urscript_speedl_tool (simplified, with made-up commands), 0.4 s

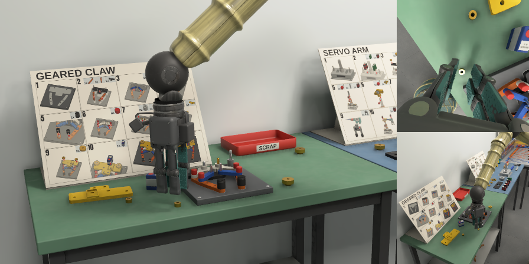R -68 375 1086, 0 100 -1, 41 1 91, 27. Base. Camera 1188, -1 24 97, 100 4 0

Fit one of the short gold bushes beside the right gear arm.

speedl(in_tool([0.000, 0.001, 0.039, 0.00, 0.00, 0.00]), a=5)
rq_move(195)
set_base([0.000, 0.000, 0.000])
